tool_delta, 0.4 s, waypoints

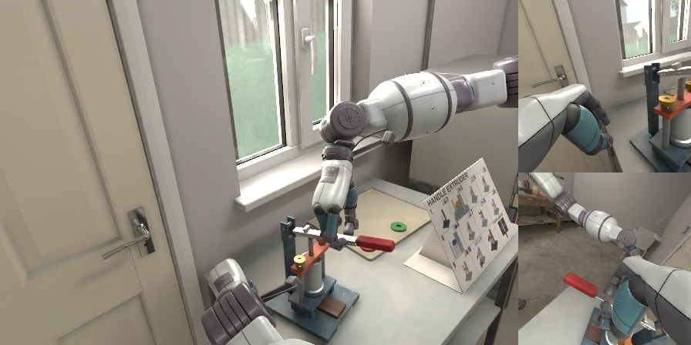R 135 443 575, 15 98 -16, -63 -3 -77, 4, tips 24 41 133, 27 75 135, 9 56 78. L -79 547 551, 16 88 45, 56 30 -77, 20, tips 22 -38 153, 30 -78 154, 6 -78 155. Base. Camera 663, -4 42 91, 100 9 0

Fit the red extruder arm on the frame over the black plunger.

R482500502500500500496t504521489i504481489m500499501 L500500499500499500500t500500499i500499501m500499500 B500500500
